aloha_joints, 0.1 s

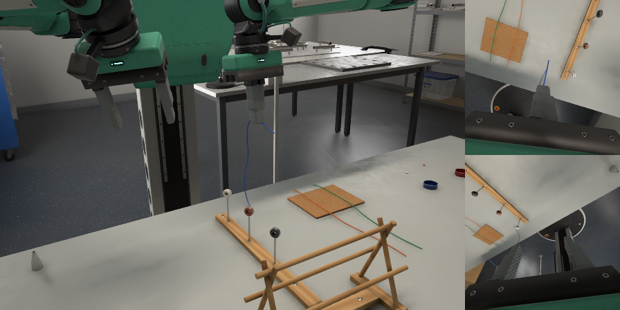R joints 96 33 -92 79 -62 96 -114, 624 -152 252, -33 22 -92, -33 -94 -11, 71. L joints 97 30 -95 114 87 -86 -77, 519 74 197, 13 2 -99, 32 -95 2, 0. Torso joints 633. Camera 1224 -208 414, -89 29 -36, 32 95 -3
[1.687, 0.527, -1.666, 1.988, 1.510, -1.505, -1.352, 0.00, 1.683, 0.570, -1.612, 1.375, -1.086, 1.673, -1.993, 0.64, 0.633]

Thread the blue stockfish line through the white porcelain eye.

[1.654, 0.568, -1.711, 2.071, 1.364, -1.403, -1.555, 0.00, 1.572, 0.532, -1.602, 1.299, -0.967, 1.619, -1.896, 0.54, 0.634]
